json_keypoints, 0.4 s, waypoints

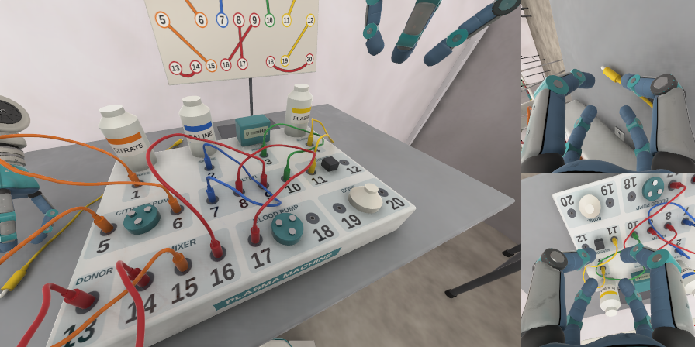R 389 -154 1058, 3 9 -100, 59 80 9, 40, tips 0 -26 123, 26 0 123, 0 27 123, -26 0 123. L 296 406 811, -70 -26 -67, 20 83 -53, 42, tips 0 28 123, 28 0 123, 0 -28 123, -28 0 123. Base. Head 0 41. Camera 161 0 1077, 75 0 -66, 0 -100 0
{"right": {"points": [385.3, -165.8, 1177.3, 371.2, -178.2, 1055.0, 406.8, -130.5, 1060.7], "thumb": [0.0, -26.5, 123.3], "index": [26.3, 0.0, 122.9], "middle": [0.0, 26.7, 122.9], "ring": [-26.3, 0.0, 122.9]}, "left": {"points": [379.4, 437.5, 890.9, 301.8, 431.7, 794.3, 289.6, 380.5, 827.1], "thumb": [0.0, 27.6, 122.8], "index": [27.9, 0.0, 123.3], "middle": [0.0, -27.7, 123.0], "ring": [-28.4, 0.0, 122.9]}, "base": [0.0, 0.0, 0.000], "head": [0.001, 0.716]}

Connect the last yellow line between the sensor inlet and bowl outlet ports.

{"right": {"points": [384.8, -166.6, 1176.3, 370.9, -178.6, 1054.0, 406.3, -130.6, 1059.9], "thumb": [0.0, -26.4, 123.3], "index": [26.4, 0.0, 122.7], "middle": [0.0, 27.0, 123.0], "ring": [-26.6, 0.0, 123.0]}, "left": {"points": [348.5, 405.7, 874.5, 268.7, 407.2, 782.9, 254.8, 377.0, 802.6], "thumb": [0.0, 15.6, 119.8], "index": [10.5, 0.0, 117.3], "middle": [0.0, -10.4, 118.1], "ring": [-11.6, 0.0, 117.9]}, "base": [0.2, 0.0, 0.000]}
